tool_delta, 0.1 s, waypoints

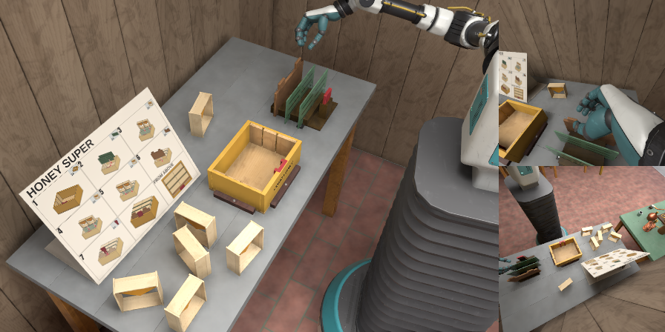R 178 904 1283, -36 76 -55, -87 -6 49, 19, tips 15 30 124, 21 63 125, 4 63 125, -12 64 122, -27 66 109. Base. Camera 1163, 0 76 65, 100 0 0

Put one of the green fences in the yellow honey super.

R441495568502499498499t500500500i500500500m500500500r500499500l500500500
